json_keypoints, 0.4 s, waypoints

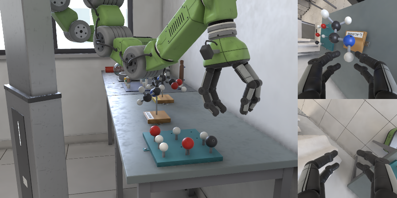R 64 -728 265, -1 -24 -97, -20 95 -24, 46, tips 18 -31 147, 18 31 146, -18 30 146, -18 -30 146. L 537 -2 143, -43 -54 -72, 22 71 -67, 34, tips 18 25 147, 18 -26 146, -18 -25 146, -18 26 147. Base. Camera -464 -1068 444, 63 73 -26, 76 -65 0
{"right": {"points": [65.4, -698.8, 381.8, 70.8, -759.6, 273.4, 57.8, -696.7, 257.6], "thumb": [18.4, -31.2, 146.8], "index": [18.4, 31.0, 146.3], "middle": [-18.4, 30.2, 146.1], "ring": [-18.4, -30.2, 146.1]}, "left": {"points": [588.6, 63.4, 229.3, 542.8, 17.5, 124.7, 530.8, -21.2, 161.2], "thumb": [18.2, 24.9, 146.8], "index": [18.4, -25.6, 146.5], "middle": [-18.4, -25.1, 146.4], "ring": [-18.4, 25.7, 146.7]}, "base": [0.0, 0.0, 0.000]}

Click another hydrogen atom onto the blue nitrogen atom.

{"right": {"points": [66.3, -698.9, 381.8, 71.1, -759.7, 273.3, 58.0, -696.8, 257.6], "thumb": [18.4, -31.9, 146.8], "index": [18.4, 31.5, 146.8], "middle": [-18.4, 30.9, 145.7], "ring": [-18.4, -30.9, 145.7]}, "left": {"points": [560.6, 18.9, 293.4, 523.4, -23.4, 184.1, 495.0, -53.5, 218.7], "thumb": [18.2, 25.1, 146.9], "middle": [-18.4, -25.2, 146.5], "ring": [-18.4, 24.7, 146.7]}, "base": [-0.2, 0.0, 0.000]}
